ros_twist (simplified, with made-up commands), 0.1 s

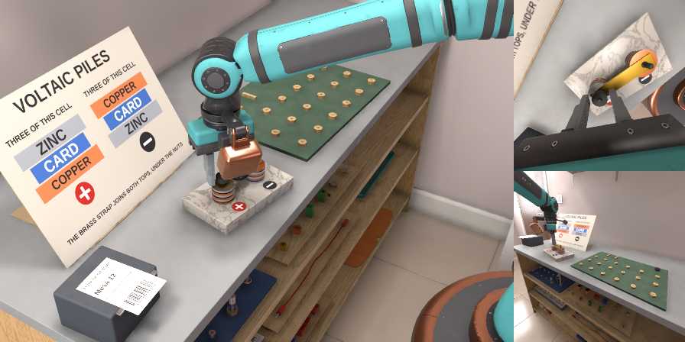R 553 461 81, 0 0 -100, -30 -95 0, 36. Camera -182 1039 775, 60 -54 -59, -67 -75 1

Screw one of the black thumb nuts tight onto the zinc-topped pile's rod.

twist: {linear: {x: 0.004, y: -0.003, z: -0.002}, angular: {x: 0.00, y: 0.00, z: 1.34}}
gripper: {position: 0.036}
